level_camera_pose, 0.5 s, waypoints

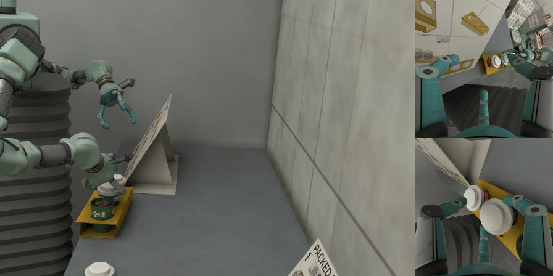R -255 572 1379, 16 64 75, -14 76 -63, 75, tips 0 -43 147, 41 23 147, -40 22 147. L -276 454 1682, 46 57 -68, 21 -81 -55, 98, tips 0 57 147, 49 -28 147, -49 -28 147. Base. Camera 683, 2 29 96, 100 -6 0
R436643595516564575486576437075t500500500i500500500m500500500 L431614670546557432521419445098t500500500i500500500m500500500 B500500500

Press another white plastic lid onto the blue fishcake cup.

R436637593516565575486576437059i486495498m513496498 L431614670546557432520419445098
